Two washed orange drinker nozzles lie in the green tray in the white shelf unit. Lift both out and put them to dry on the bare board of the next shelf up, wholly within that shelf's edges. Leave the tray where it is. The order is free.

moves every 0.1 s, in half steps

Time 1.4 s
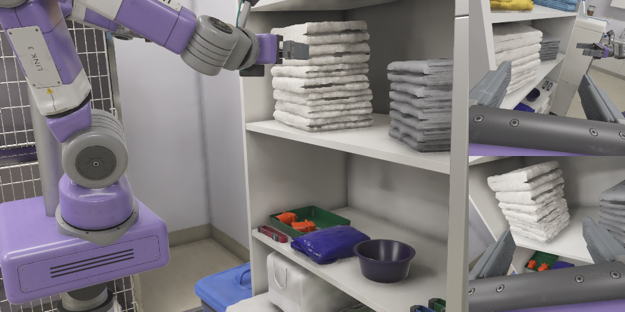C512 R520498485554507584584504445094e420462428 L461475589579507439438501421094e373460563

hold
R500508506496498502500
R501522514488498507496
R502540526481496511500
R503554536475494516500
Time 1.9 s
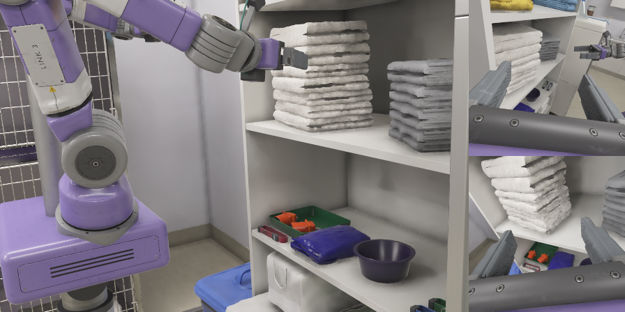C512 R520504489551519584585504447090e422462429 L461475589579507439438501421094e373460563

R503562540471492518500
R501568542469490518495
R501572546467490518500
R501574548467490518496
R500578550469490518500
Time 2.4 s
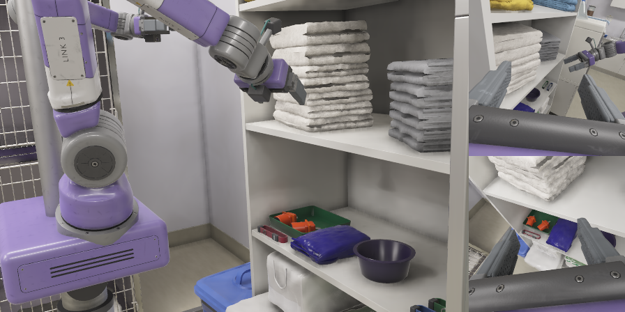C512 R520523501538551578588505454081e434459434 L461475589579507439438501421094e373460563

R500586554469490518497
R498590556471490518500
R496592558473492516496
R496594560475494514500
R494594561479496512496
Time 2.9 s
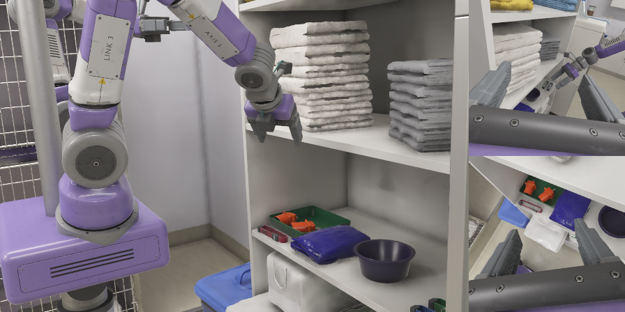C512 R520548517522573564591508459070e456460442 L461475589579507439438501421094e373460563

R492592559482500507500
R490592559484502505500
R486592557486508501500
R484592555490514497500
R482590553491518493500
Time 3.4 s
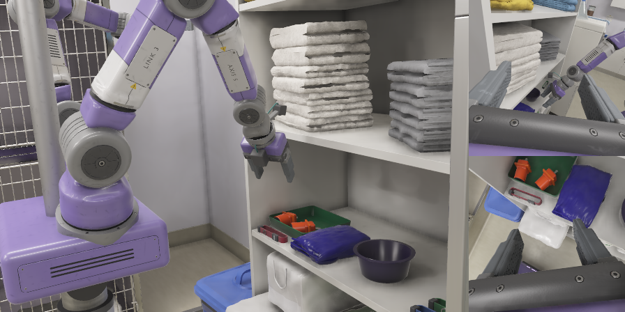C512 R517574533525581553588504452070e477468458 L461475589579507439438501421094e373460563

R482590553493522488500e567554573
R484586555493528486500e561560590
R488580557495532484500e549568603
R500572556495534484500
R510562557497536484500
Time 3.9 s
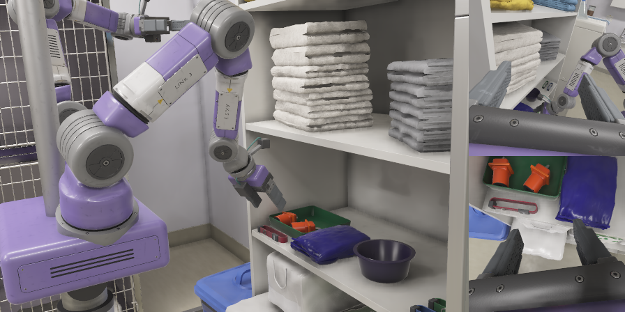C512 R514594547545580540573492433070e492485482 L461475589579507439438501421094e373460563

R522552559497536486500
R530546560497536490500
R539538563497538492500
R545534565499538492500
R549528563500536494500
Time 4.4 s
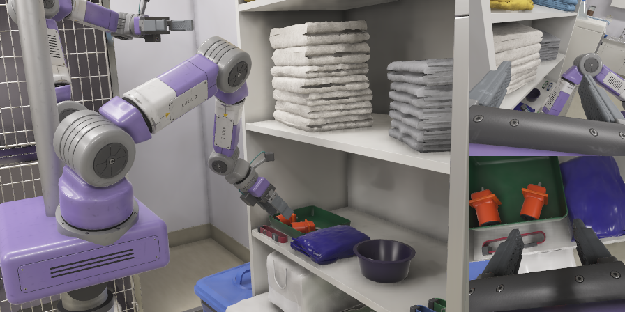C512 R525607565564575516542484411070e490502507 L461475589579507439438501421094e373460563

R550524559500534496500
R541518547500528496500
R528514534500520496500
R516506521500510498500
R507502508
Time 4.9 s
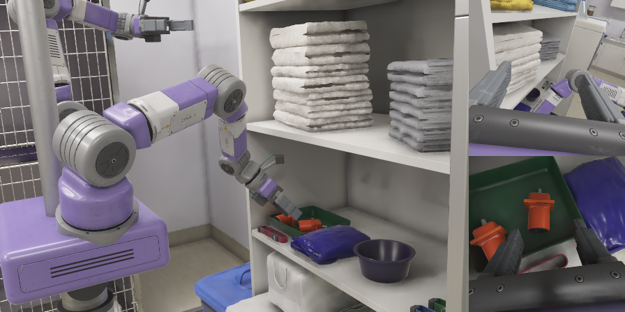C512 R532611575568574503523482404070e487517518 L461475589579507439438501421094e373460563

R502500500502500500500
hold
R502498500500500500492
R510500505504504500500
R523502514510508497500
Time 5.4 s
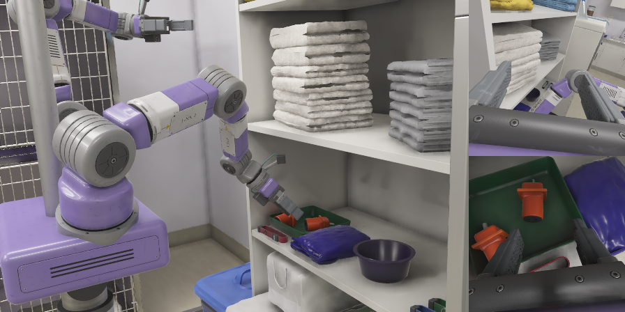C512 R534611575568573503521485403070e487517518 L461475589579507439438501421094e373460563

R538506521516510497500
R548508527520514497500
R550516525520514497500
R540526521516510499500
R529532512510506499500
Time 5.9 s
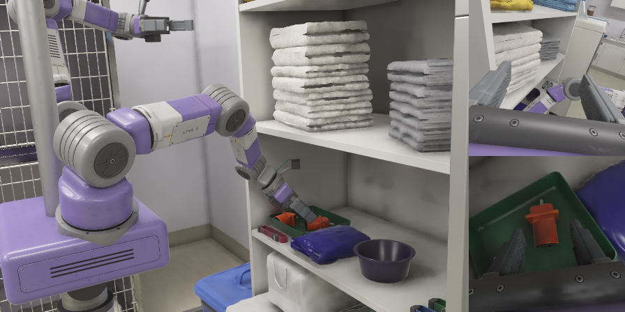C512 R546616581570571507510499401062e488528520 L461475589579507439438501421094e373460563

R519532507
R512530501
R508528499
R504520500
hold
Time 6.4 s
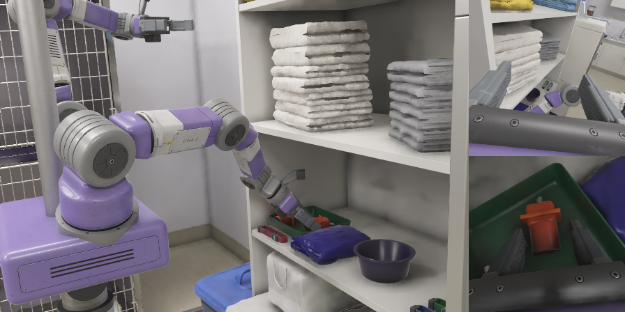C512 R548622582570571507510500400062e488536521 L461475589579507439438501421094e373460563

R500502500
R500500500500500500460
R500500500500500500460
R500500500500500500460
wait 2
R500500500500500500460
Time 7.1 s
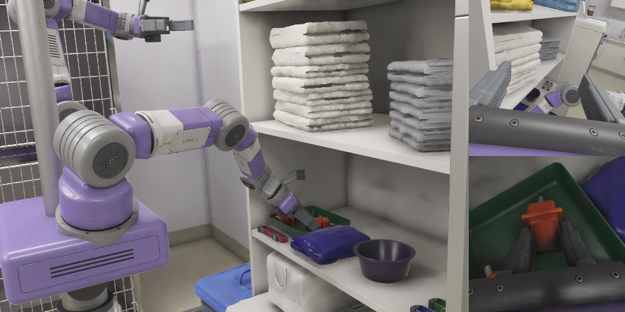C512 R548623582571571507510500400037e488536521 L461475589579507439438501421094e373460563

R500500500500500500462
hold
R500494500
R500476500
R500454500
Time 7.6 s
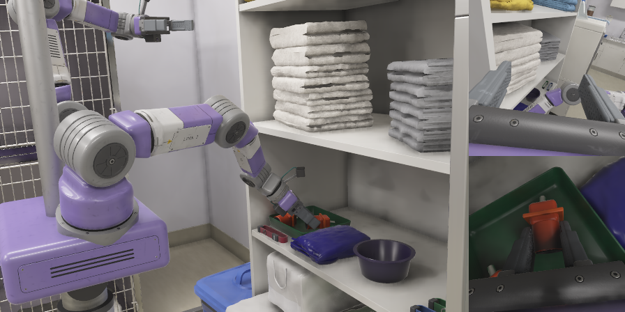C512 R548619582571570507510500400037e488534520 L461475589579507439438501421094e373460563

R498438500
R492438501
R480454497
R474472496
R482488499
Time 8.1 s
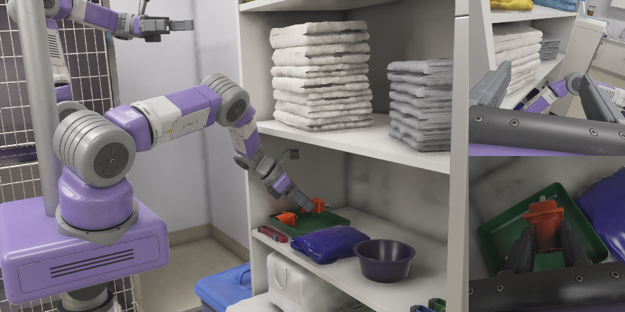C512 R544607581570571507510501401037e489522518 L461475589579507439438501421094e373460563

hold
hold
hold
R485494483498500498500
R465488462
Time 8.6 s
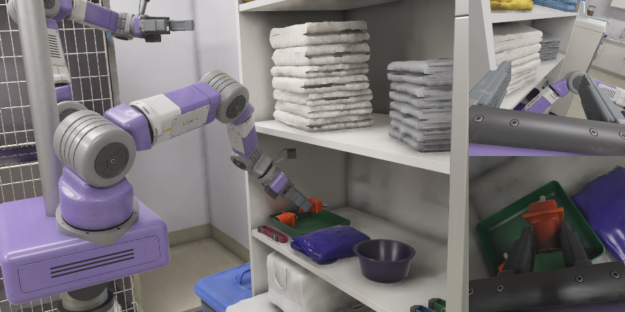C512 R543607580571570507510500400037e489520518 L461475589579507439438501421094e373460563

R446486444498502498500
R435488430496502498500
R430488421494500500500
R432482417
R440464418496500502500
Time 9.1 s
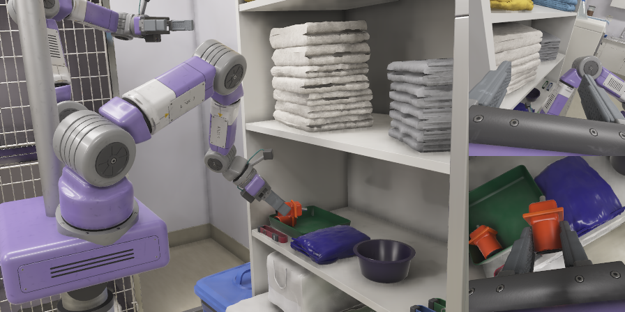C512 R524602559571570505510497401037e488504511 L461475589579507438438501421094e373460563

R450446421494498504500
R463430428494496506500
R473422434497496508500
R481414437496496506500
R484410439496496506500
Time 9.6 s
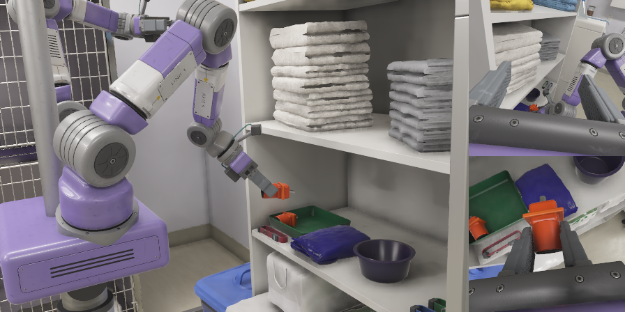C512 R515581541567574505514494401037e484482494 L461475589579507438438501421094e373460563

R488410441498494504500
R492410440500494504500
R496410440500494502500
R500408440500492502500
R510410441500490500500
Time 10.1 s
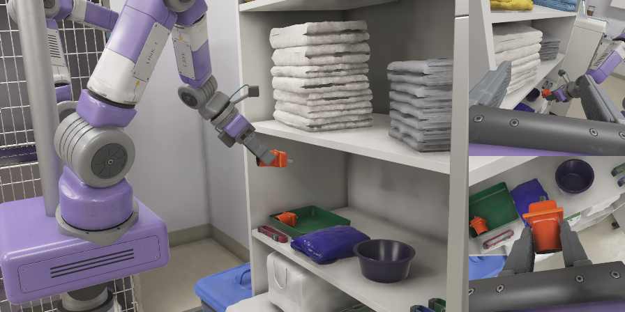C512 R514557525565575510521495402037e470464466 L461475589579507438438501421094e373460563

R520412442500490500500
R538418445502490500500
R557424452502488498500
R575438461502486498500
R590450468504486496500
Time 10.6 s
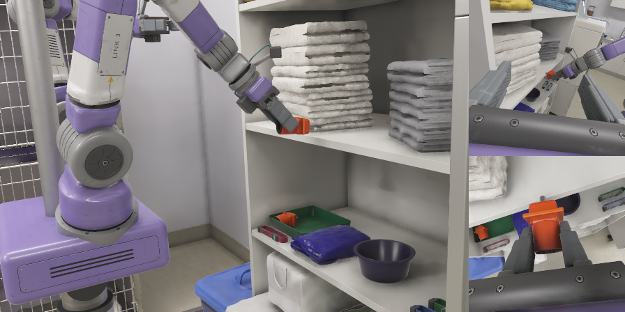C512 R528537512564575519532497405037e454459446 L461475589579507439438501421094e373460563

R601466477504486496500
R603480485504486496500
R604492491504486496500
R602502495504488496500
R586512498504490496500
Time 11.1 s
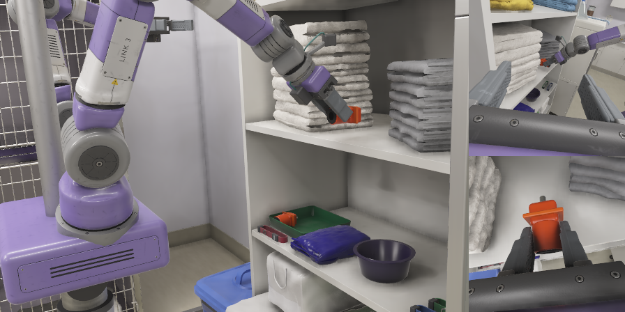C512 R553534508563572529542499409037e463462447 L461475589579507439438501421094e373460563

R566520499504492498500
R538528499502494498500
R518534501
R504530502
R500522502500500500517
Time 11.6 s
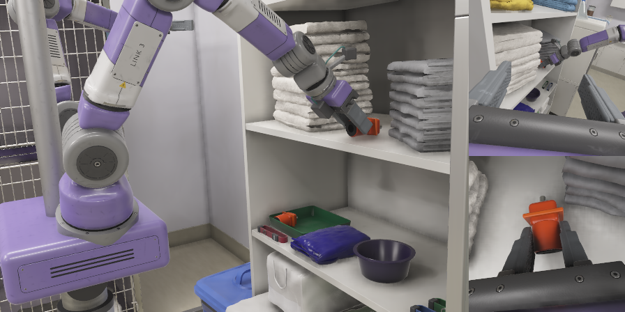C512 R563541508563570532546500411037e471465450 L461475589579507439438501421094e373460563

R498512500
hold
hold
hold
hold
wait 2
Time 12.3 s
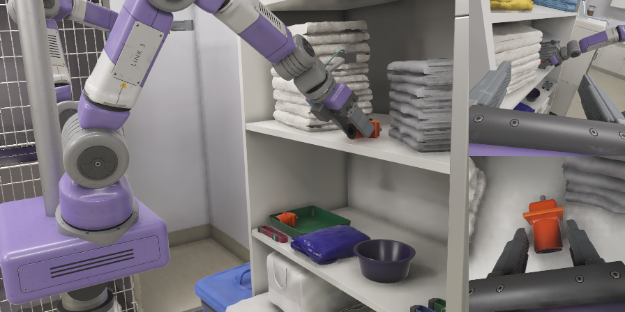C512 R563542508563570532546500411054e472466450 L461475589579507439438501421094e373460563

R485482491
R465466484
R435464489496502502500
R412476504492502505500
R406502525490504505500
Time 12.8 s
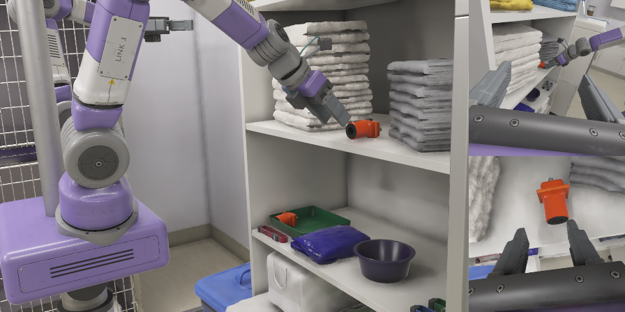C512 R547536507562573529545497411054e461461446 L461475589579507439438501421094e373460563

R407532539490504505500
R415552550492500505500
R426562557
R436572561498496504500
R446578564500496504497
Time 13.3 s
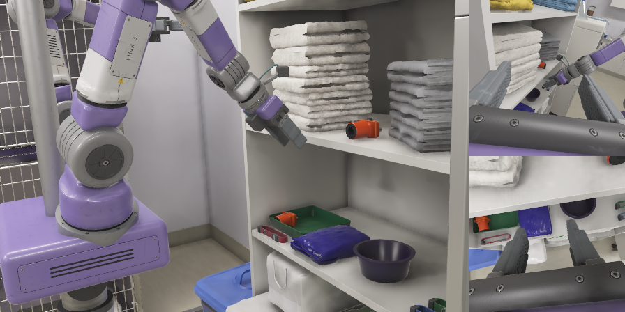C512 R527551522560576526546494411054e463461452 L461475589579507439438501421094e373460563

R455582565500496502500
R461584567502496502500
R467584567504494502500
R471584568
R475586568504496500500
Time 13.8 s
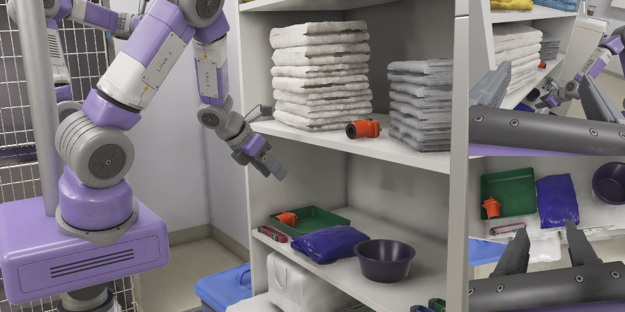C512 R518574540558576530549496413051e479470472 L461475589579507439438501421094e373460563

R477586570506494500500
R479586570510494501500
R485584571510494501500
R496578579510492501500
R504572586512492503500
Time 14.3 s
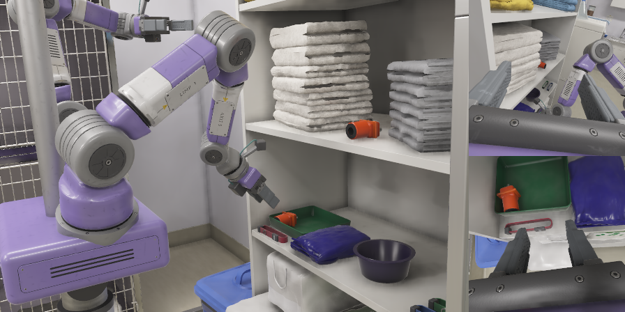C512 R514597560555574539555504416051e492491493 L461475589579507439438501421094e373460563

R518562589514492505500
R529552592513492507500
R539542591513492507500
R538534587513492507500
R533524566510494505500
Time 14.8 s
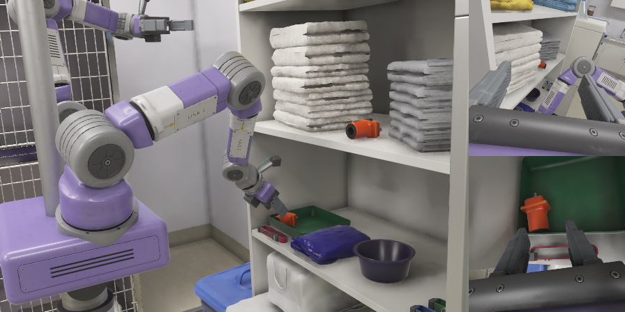C512 R522609582548572550559516421051e497511503 L461475589579507439438501421094e373460563

R523514544506496504500
R516504523504498502500
R507500508
hold
hold
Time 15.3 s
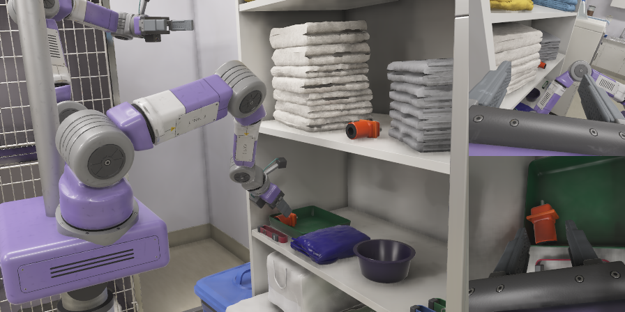C512 R525611589546571554560519423051e498516505 L461475589579507439438501421094e373460563

R507510512
R512522521502498500500
R510528521
R507528514
R505524510
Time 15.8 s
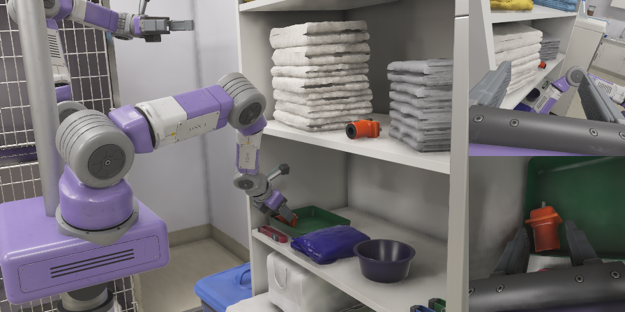C512 R527617593545570555561520423051e497522508 L461475589579507439438501421094e373460563

R503522508
R503520508
R502518506
R502510504
hold
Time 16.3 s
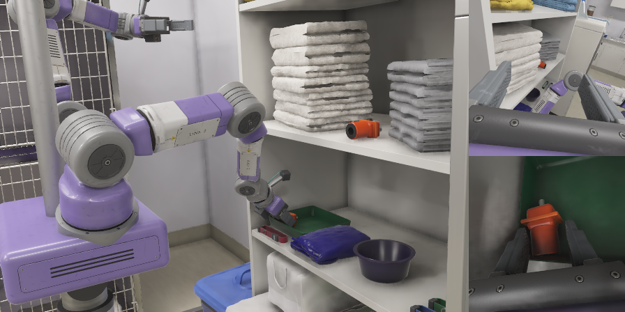C512 R528621594545570555561520423051e497527510 L461475589579507439438501421094e373460563

hold
R500500500500500500460
R500500500500500500460
R500500500500500500460
hold
R500500500500502500460
hold
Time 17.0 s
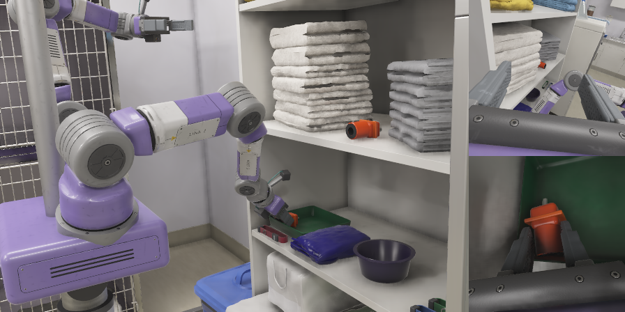C512 R528621594546570554561520423039e497527510 L461475589579507439438501421094e373460563

R500496500500500500500
R500478500
R500456500
R498440498
R496438494e489438493
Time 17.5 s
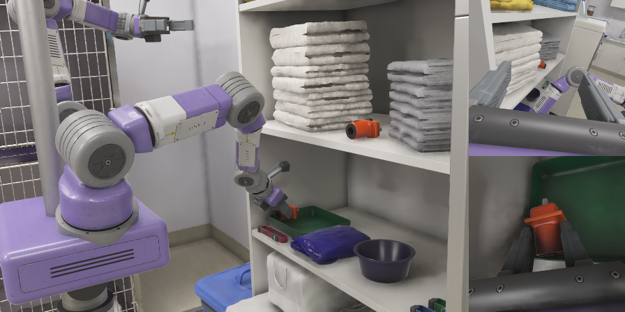C512 R528615594546570554561520423039e496520508 L461475589579507439438501421094e373460563

R489452485e493448488
R482470479
R489488485
hold
R500500500
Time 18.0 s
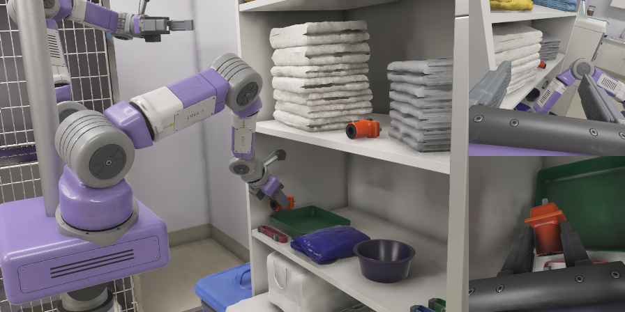C512 R525606591546570554561520423039e496512506 L461475589579507439438501421094e373460563

hold
R498498496
R487494481500504500500
R475488460500510498500
R463482434498514496500
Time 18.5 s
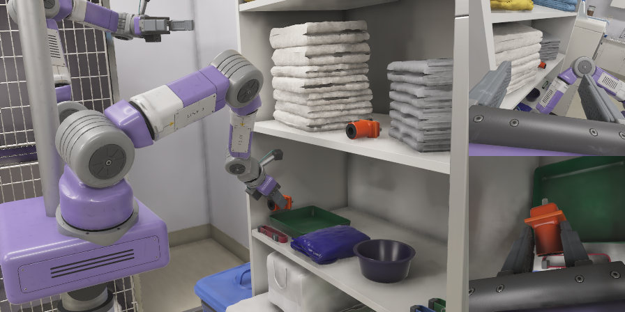C512 R523605588547570553559520422039e496509504 L461475589579507439438501421094e373460563

R456478415496518498500
R457468407494518498500
R463456406492518501500
R476440412492516501500
R484428419492512503500
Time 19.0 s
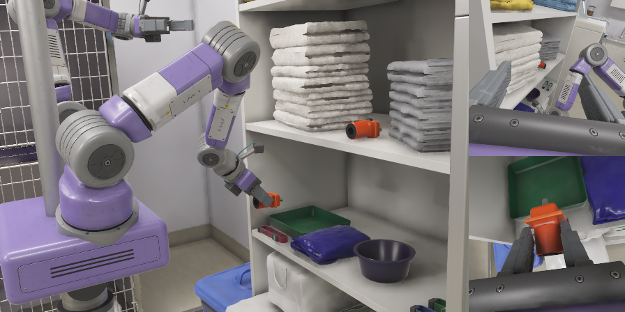C512 R512596565555572542546516413039e494494493 L461475589579507438438501421094e373460563

R491420426490510503500
R495414430490510503500
R499410434492508501500
R501408436494506500500
R503410436496506500500
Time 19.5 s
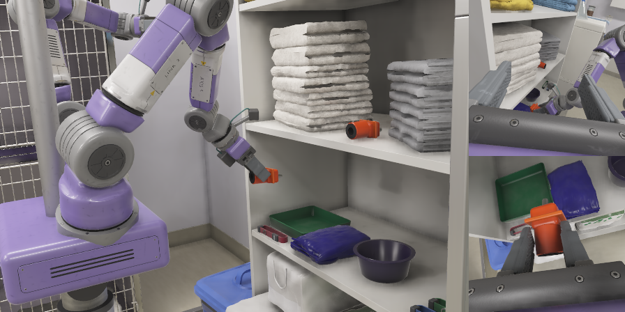C512 R510571544558575532538509408039e481472474 L461475589579507438438501421094e373460563

R503410436
R509410435498504500500
R517412435
R529416436500502500500
R544422439502502498500
